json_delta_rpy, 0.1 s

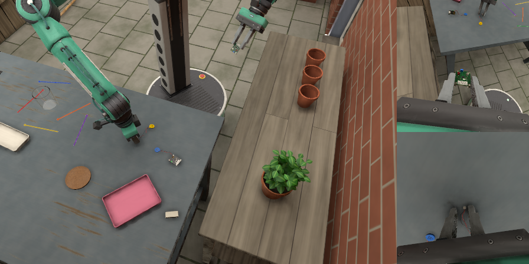R 467 -545 13, 3 10 -99, -99 15 -1, 20. L 459 -36 214, 12 -69 -71, -98 -17 0, 29. Camera 1060 -678 902, -44 33 -84, 59 80 0

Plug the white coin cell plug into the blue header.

{"right": {"position": {"x": -0.3, "y": 0.2, "z": 3.0}}, "left": {"grip": 0.17}}
